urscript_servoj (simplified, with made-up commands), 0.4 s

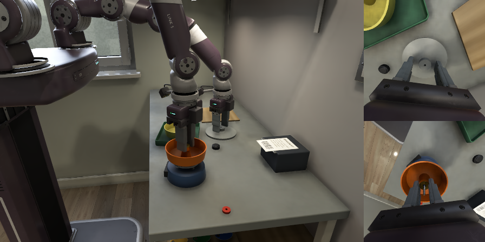R joints -6 33 43 88 -1 16 51, 413 -152 109, 0 -1 -100, 69 73 -1, 24. L joints -9 81 12 45 -1 42 -35, 577 108 32, 1 1 -100, 70 71 1, 55. Torso joints 756. Base. Camera 362 -721 437, 7 91 -41, 100 -8 -2
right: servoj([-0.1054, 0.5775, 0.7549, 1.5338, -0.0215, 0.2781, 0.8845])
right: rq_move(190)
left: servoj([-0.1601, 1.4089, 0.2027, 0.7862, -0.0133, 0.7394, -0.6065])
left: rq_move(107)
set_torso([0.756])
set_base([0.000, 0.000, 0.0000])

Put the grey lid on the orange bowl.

right: servoj([-0.1067, 0.5918, 0.7601, 1.5253, -0.0279, 0.2679, 0.9325])
right: rq_move(125)
left: servoj([-0.1594, 1.4097, 0.2013, 0.7847, -0.0128, 0.7419, -0.6076])
left: rq_move(216)
set_torso([0.755])
